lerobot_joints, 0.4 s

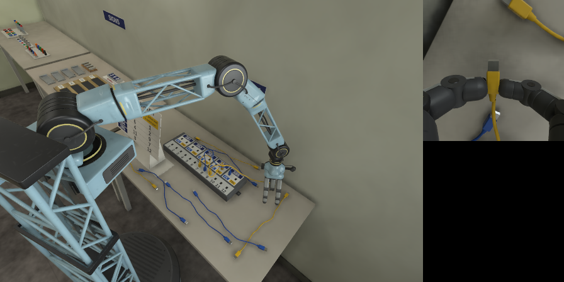R joints 40 78 -11 71 14 27 113, 594 -601 36, 2 -12 -99, -98 -20 1, 9, tips 0 -18 157, 30 110 167, 0 14 159, -30 112 167. Torso joints 772. Base. Camera -250 -558 1050, 68 26 -69, 41 -91 6
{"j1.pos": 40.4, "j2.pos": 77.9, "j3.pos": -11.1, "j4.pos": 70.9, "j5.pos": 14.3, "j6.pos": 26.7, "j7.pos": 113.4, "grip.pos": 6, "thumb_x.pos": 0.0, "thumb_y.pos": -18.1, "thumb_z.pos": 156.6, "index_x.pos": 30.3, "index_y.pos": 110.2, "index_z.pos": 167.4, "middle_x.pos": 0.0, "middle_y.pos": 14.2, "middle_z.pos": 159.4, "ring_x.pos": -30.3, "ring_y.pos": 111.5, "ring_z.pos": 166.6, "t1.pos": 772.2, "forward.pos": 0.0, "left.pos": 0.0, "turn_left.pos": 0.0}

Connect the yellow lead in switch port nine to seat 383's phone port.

{"j1.pos": 47.3, "j2.pos": 74.7, "j3.pos": -10.1, "j4.pos": 78.6, "j5.pos": 17.5, "j6.pos": 27.6, "j7.pos": 117.3, "grip.pos": 0, "thumb_x.pos": 0.0, "thumb_y.pos": -11.6, "thumb_z.pos": 153.7, "index_x.pos": 30.3, "index_y.pos": 98.5, "index_z.pos": 174.0, "middle_x.pos": 0.0, "middle_y.pos": 1.2, "middle_z.pos": 152.6, "ring_x.pos": -30.3, "ring_y.pos": 99.1, "ring_z.pos": 173.4, "t1.pos": 771.7, "forward.pos": 0.0, "left.pos": 0.0, "turn_left.pos": 0.0}
